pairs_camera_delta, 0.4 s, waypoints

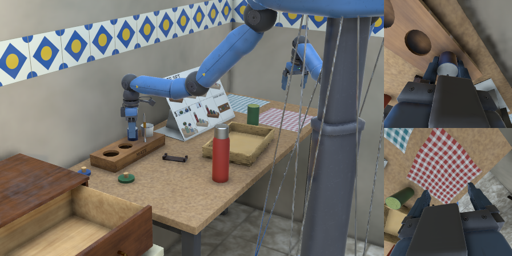R 501 -207 2454, -5 86 51, 96 -10 27, 94. L -255 21 2134, 0 93 36, -6 -35 93, 45. Base. Camera 866, 0 -93 -36

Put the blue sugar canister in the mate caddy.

R: position x=+0 y=+0 z=+0 | L: position x=+0 y=+0 z=+0 rotation rx=+0.1 ry=+0.0 rz=+0.1 grip=+35 | base forward=+0 left=+0 turn_left=+0.0
